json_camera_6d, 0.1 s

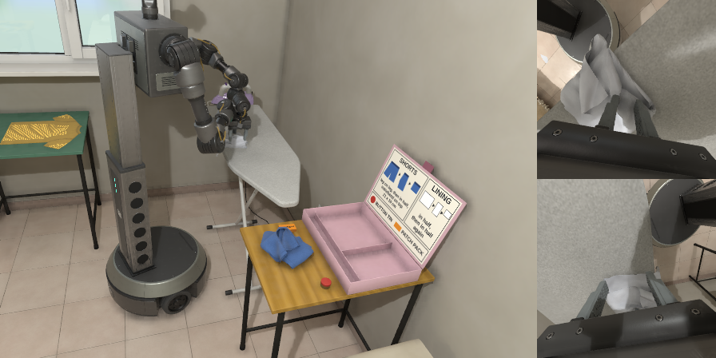R -158 -208 1991, -14 74 66, -95 9 -30, 66. L -199 -257 2143, -14 87 47, 55 -33 77, 28. Base. Camera 1049, 9 -84 -53
{"right": {"position": [-0.158, -0.208, 1.991], "rotation": [0.281, 0.668, -0.689, -0.949, 0.086, -0.303], "gripper": 0.066}, "left": {"position": [-0.199, -0.257, 2.143], "rotation": [-0.826, -0.361, 0.433, 0.547, -0.328, 0.771], "gripper": 0.028}, "base": [0.000, 0.000, 0.000]}

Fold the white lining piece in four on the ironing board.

{"right": {"position": [-0.158, -0.208, 1.991], "rotation": [0.280, 0.667, -0.691, -0.949, 0.085, -0.303], "gripper": 0.066}, "left": {"position": [-0.201, -0.243, 2.152], "rotation": [-0.826, -0.361, 0.434, 0.548, -0.329, 0.769], "gripper": 0.028}, "base": [0.000, 0.000, 0.001]}
